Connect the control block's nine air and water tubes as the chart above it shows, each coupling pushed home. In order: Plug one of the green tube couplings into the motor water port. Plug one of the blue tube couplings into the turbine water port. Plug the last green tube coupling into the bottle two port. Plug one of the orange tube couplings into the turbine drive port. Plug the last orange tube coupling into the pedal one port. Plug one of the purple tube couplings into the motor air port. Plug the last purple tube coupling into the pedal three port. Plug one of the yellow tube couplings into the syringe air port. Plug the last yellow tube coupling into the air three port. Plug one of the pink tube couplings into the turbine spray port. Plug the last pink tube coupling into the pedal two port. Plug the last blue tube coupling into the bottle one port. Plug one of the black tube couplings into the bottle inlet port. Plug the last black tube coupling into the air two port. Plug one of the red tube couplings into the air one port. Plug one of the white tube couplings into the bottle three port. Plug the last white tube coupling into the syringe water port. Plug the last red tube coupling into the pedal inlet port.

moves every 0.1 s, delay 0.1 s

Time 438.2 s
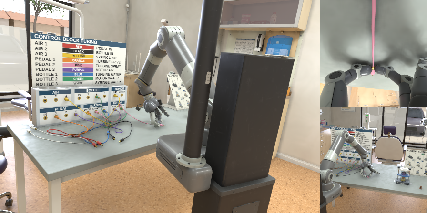C513 R507605579543590499524489596006t500483656i530619662m500512660r470622660e507482509

Rt500515492i500493505m500475483r500492506
Ri500493505r500492506
Ri500494505r500492505
Ri500494504r500492505
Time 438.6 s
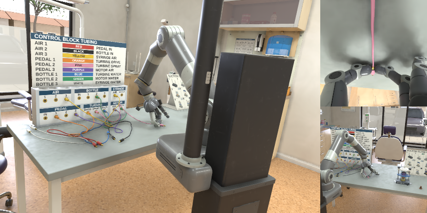C513 R507605580543590500524488596005t500483657i530614666m500512660r470612667e507481508

Ri500505496r500509493
Rt500515491i500509492r500514490
Ri500506495r500514489
Ri500501499r500510492
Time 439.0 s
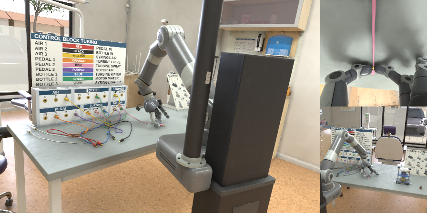C513 R507605580543590500524489596005t500484656i530620660m500513661r470620661e507482508

Ri500496504
Rt500515492
hold
hold
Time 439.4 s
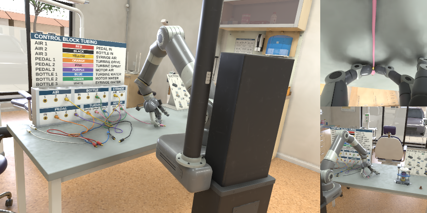C513 R507605580543590499524489596005t500484657i530618663m500513661r470625656e507482508

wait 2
R501501499
R501497499
R500487498500499500500
R496476498500496500500
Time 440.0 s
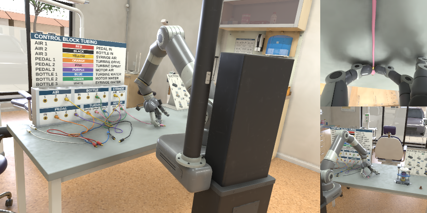C513 R507603579543590500524489597005t500484658i530617664m500512661r470625656e508480507

R486469494499488500500
R474466490498479500500
R463467485498470499500
R456470482498463499500
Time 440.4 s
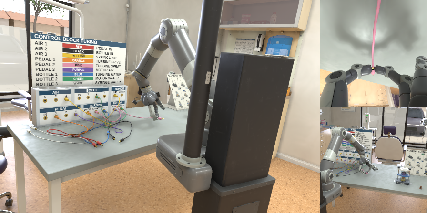C513 R499590576542591509500491600005t500484658i530617664m500512661r470625656e510471497

R452477478497461499500
R451484474497461499500
R450492471498462499500
R450497469498463498500
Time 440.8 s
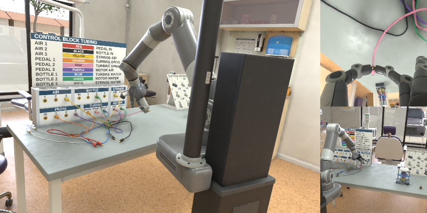C513 R477581566532591528443495582005t500484658i530617664m500512661r470625656e512464485

R450500467498463498500
R450500467498463498500
R451499467499463498500
R450500467499463498500
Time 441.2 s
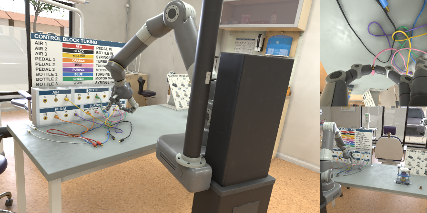C513 R454581551515591540407500536005t500484658i530617664m500512661r470625656e512462478

R450500467499463498500
R451500468499463498500
R451500468500463499500
R450501469500463499500
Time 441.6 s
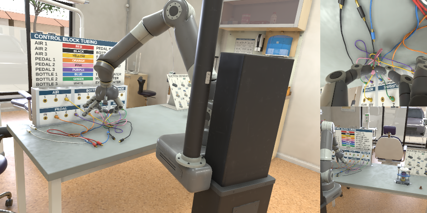C513 R432581536495591542402504479005t500484658i530617664m500512661r470625656e511462476

R451502472500465499500
R452504479501468499500e490510514
R456511496501477499500
R460518515500487500500
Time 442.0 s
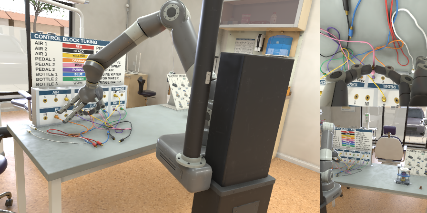C513 R407583524476591535428508431005t500484658i530617664m500512661r470625656e505467481

R465523527
R471524531500499501500
R478519527
R484513521
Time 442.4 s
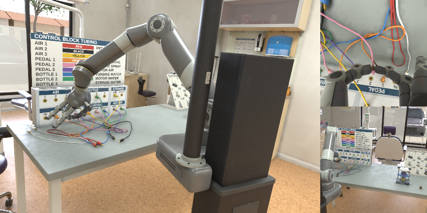C513 R393593535475591533432508427005t500484658i530617664m500512661r470625656e493479491

R491506514500501502500
R496503508
hold
hold
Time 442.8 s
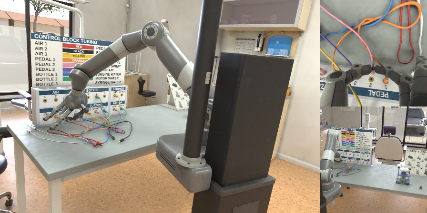C513 R390595539474591533431507428005t500484658i530617664m500512661r470625656e491482493

hold
hold
R497500503
R494500507500502500500
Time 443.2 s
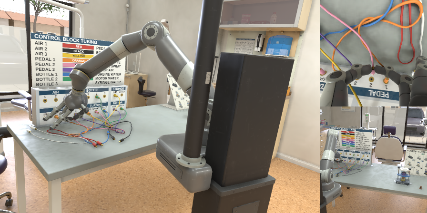C513 R390595540474590534431507428005t500484658i530617664m500512661r470625656e491483493

R491499510500503500500
R489499512500503500500
R489500512
R490501511500502500500
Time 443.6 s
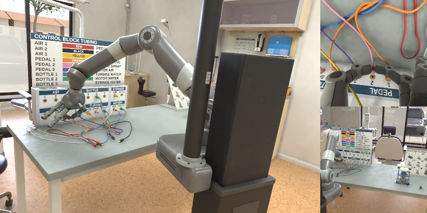C513 R385594544475591534428507431005t500484658i530617664m500512661r470625656e487488495

R492501508
R494501506500500500500
R495501505500499500500
R495500505
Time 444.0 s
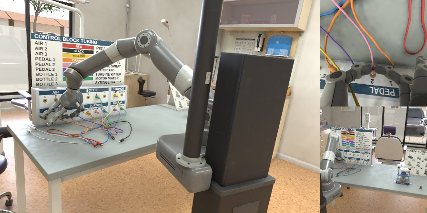C513 R382595547476591534428507431005t500484658i530617664m500512661r470625656e485491497

R495499506500498500500
R494499508
R494500509500498500500
R493499510i500503498r500504496
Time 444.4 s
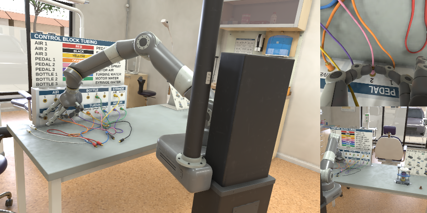C513 R381595548476591533430507429005t500484658i530617664m500512661r470626656e484493498

R492499511r500505495
R492499510i500503497r500505495
R493499509i500503498
R494499508500502501500
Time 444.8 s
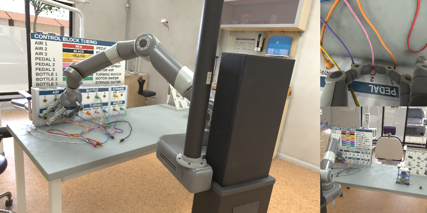C513 R380595550475591533432507427005t500484658i530618663m500512661r470628653e484494499

hold
hold
R496500506
R497500505
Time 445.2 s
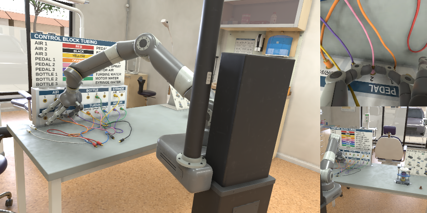C513 R380595550475591533432507427005t500484658i530621660m500512661r470630652e484494499

R498500504
R499500503
hold
R499500503
hold
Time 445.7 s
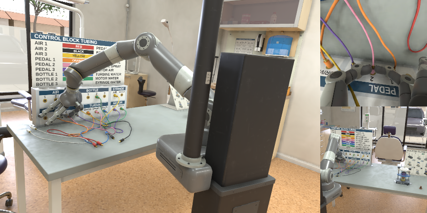C513 R380595550474591533432507427005t500484658i530621660m500512661r470630652e484494499

hold
Rt500495500i500504496m500508499r500494505
Rt500494500m500509499r500493506
Rt500493500m500510499r500494506
Rm500506501
Rr500494505
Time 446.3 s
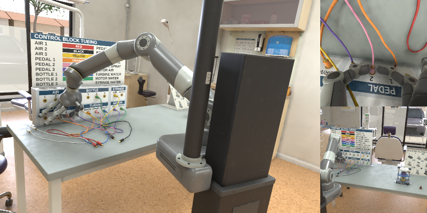C513 R380595550474591533432507427018t500478658i530625657m500519659r470628654e484494499

Rr500492507
R501499502m500501502
R502496501r500492507
R505491497t500501500
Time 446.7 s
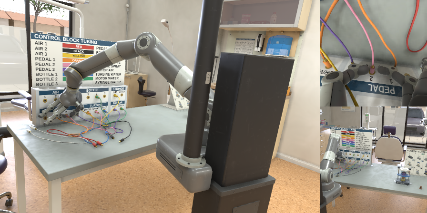C513 R380594549474591533432507427020t500477658i530625656m500520661r470625656e485493499

R511486491m500499500r500494506
R518481483500503500500t500502500m500498499r500496504
R524477476499504500500t500502500r500502498
R531477472498508501500r500504496
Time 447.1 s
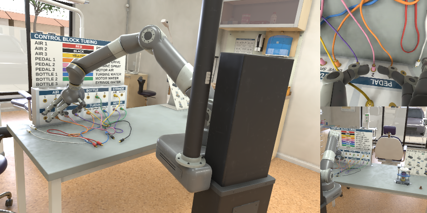C513 R388586542475591534429506430018t500478658i530625656m500519660r470620661e491482494

R539481472496516504500
R545488473495524506500r500505496
R549494474495530508500
R551500475495533510500
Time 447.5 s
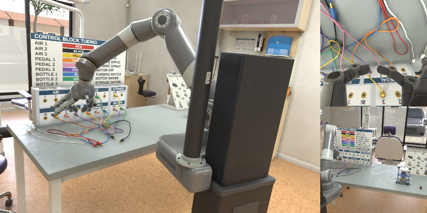C513 R410581530477590537407492463017t500479658i530625656m500519660r470622660e504467481

R549503476496533510500r500504496
R545507478498530509500
R540514479500527508500
R535520481500525507500r500504496
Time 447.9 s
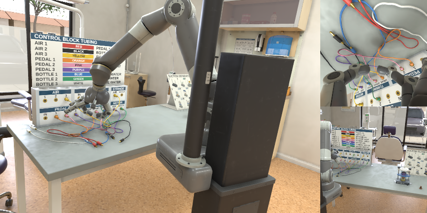C513 R427584521481588543403478502017t500479658i530625656m500519660r470621660e512459468

R528527485500521506500
R520532489501516504500
R511531493501509502500
R504526497
